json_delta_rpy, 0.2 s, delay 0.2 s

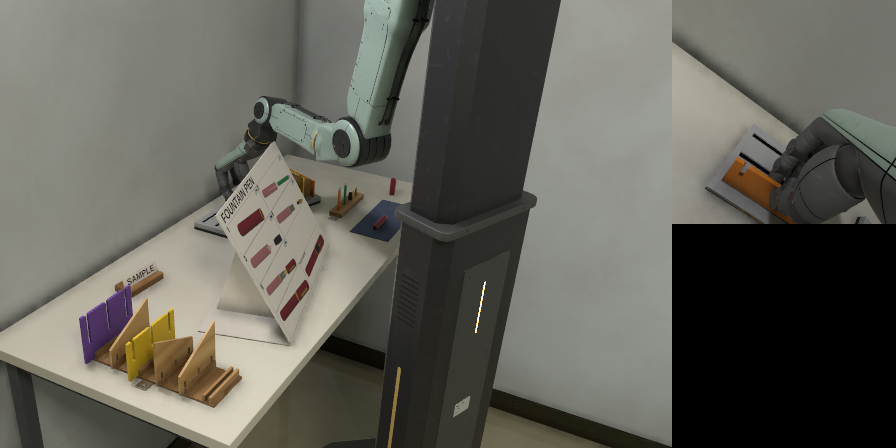R 576 15 74, -15 -6 -99, 91 39 -17, 0, tips 19 46 148, 31 64 150, 8 65 149, -14 51 67. Base. Camera -762 905 817, 66 -61 -45, -65 -75 6

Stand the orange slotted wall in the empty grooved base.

{"arm": {"position": {"x": -0.7, "y": -0.5, "z": -1.4}, "rotation": {"roll": -0.3, "pitch": 0.3, "yaw": -0.1}}}
